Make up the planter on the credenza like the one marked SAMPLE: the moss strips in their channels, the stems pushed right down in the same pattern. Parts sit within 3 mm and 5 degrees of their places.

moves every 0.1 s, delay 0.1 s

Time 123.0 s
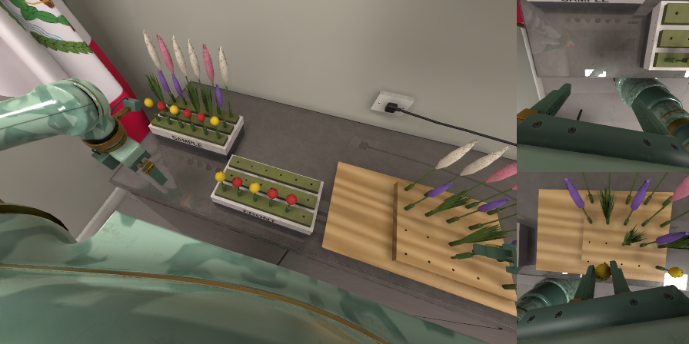C560 R615614273501594534600500499026e630535189 L428612319503600505584501446110e367552274

R449497518500482500500
R448500518500481500500
R447502517500481500500e508512546
R446502516500482501500e504512551
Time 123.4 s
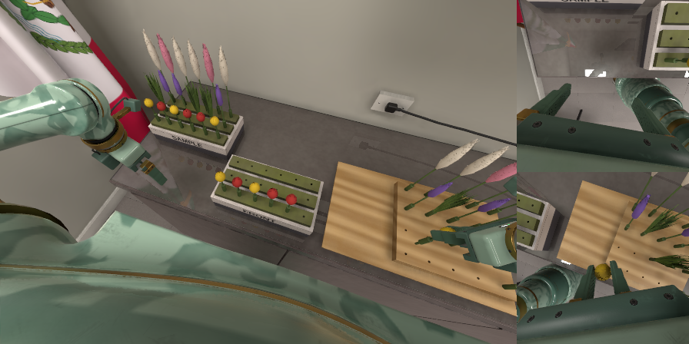C560 R593613281491594533596499527026e634540203 L428612319503600505584501446110e367552274

R446501516500482500500
R446501515500482500500
R448501514500482500500
R449502513500481501500
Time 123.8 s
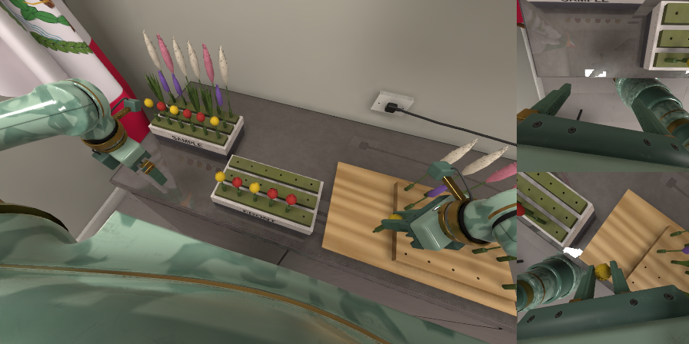C560 R569614288483594529585499553026e634546228 L428613319503600505584501446110e367552274

R449502513500481501500
R450502512500482500500
R451502512500482500500
R452502511500483500500
